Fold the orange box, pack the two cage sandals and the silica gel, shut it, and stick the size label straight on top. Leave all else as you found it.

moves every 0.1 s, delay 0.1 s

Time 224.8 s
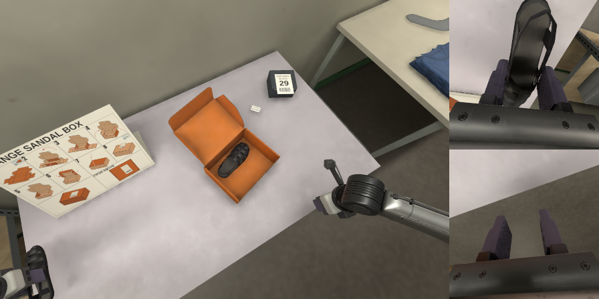C568 R577659267500600500594500534040e644593225 L348678211500600500418500443042e347552193 E500569

L502475501500499500500
L513470507500495500500
L528473515500492500500e508484478
L544484522500488500500e505503477
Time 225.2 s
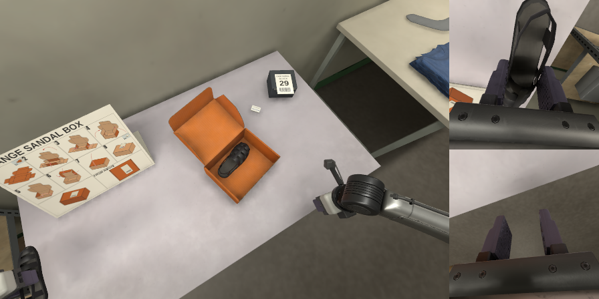C568 R577659267500600500594500534040e645593225 L351668213500600499421499439041e350543187 E500569

L553494527501485500500
L557499530501484500500
L557499533500484499500
L557500547500484499500
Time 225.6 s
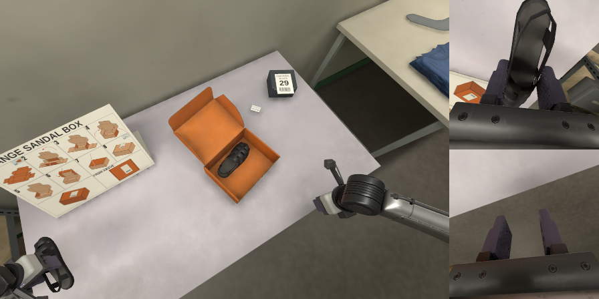C568 R577659267500600500594500534040e644593225 L374665224499600500436500423041e348553187 E500569

L557500560500484500500
L558499565500484500500
L558499560500483500500
L557499549500483500500e507539572
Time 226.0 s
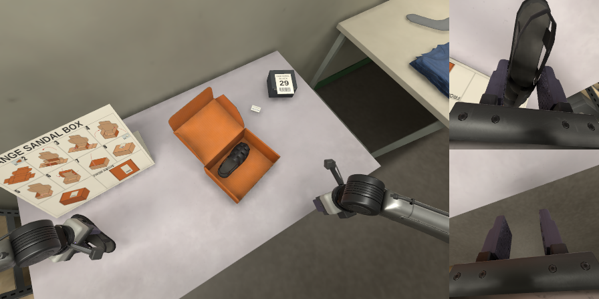C568 R577659267500600500594500534040e645593225 L399664249500600500456500410041e345573214 E500569

L557499538501484499500e516533570
L557499527501484500500
L557499519500484500500
L558499512500484499500
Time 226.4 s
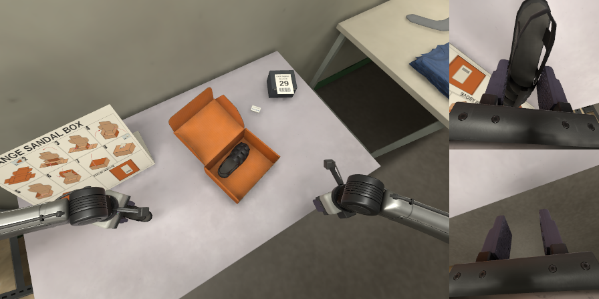C568 R577659267500600500594500534040e644593225 L423664264500600500479500402041e354587242 E500569

L558500507500483499500
L557500501500483500500
L557499500500484500500
L557499510500484500500e549528542
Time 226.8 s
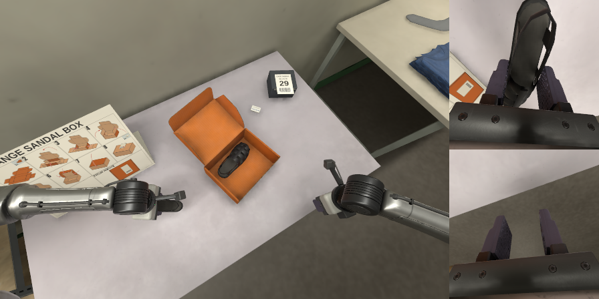C568 R577659267500600500594500534040e644593225 L448664266500600500503500400041e371602262 E500569

L557499522500484500500e553522541
L557499530500484500500e554518536
L557499530500484499500e555516530
L557499529500484499500e555513526
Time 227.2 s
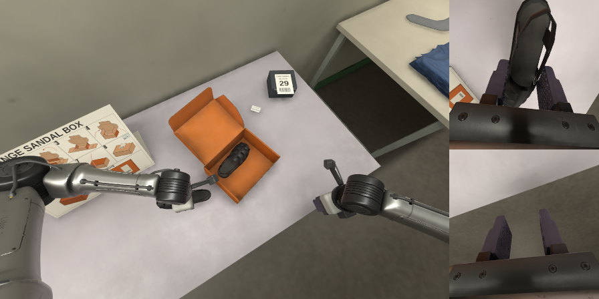C568 R577659267500600500594500534040e644593225 L473664276500600500527500404041e394610278 E500569

L557499530500483500500
L557498531501483500500
L558498530501484500500
L557499530501484500500
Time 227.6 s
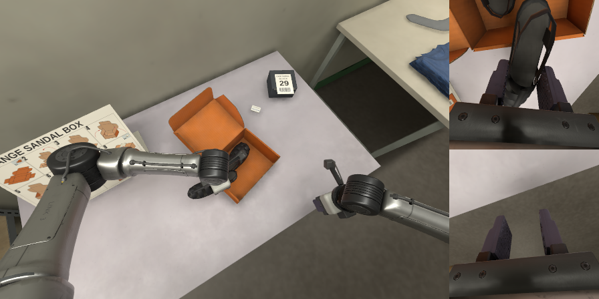C568 R577659267500600500594500534040e644593225 L494663287500600500548500412041e413614284 E500569

L555500529500484499500
L550504527500486499500
L542509522501489500500
L525520514501493500500
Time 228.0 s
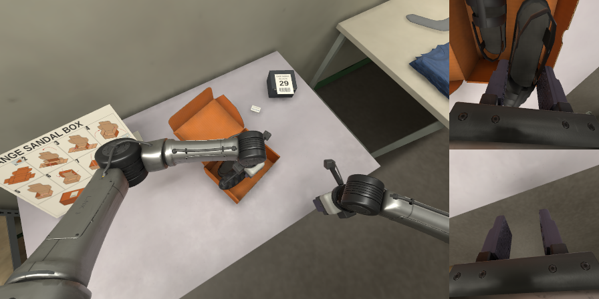C568 R577659267500600500594500534040e644593225 L518663299500600499566499425041e437616288 E500569

L509532506
L499543501e505514491
L498547500501500500500e505515489
L499543501e506514489
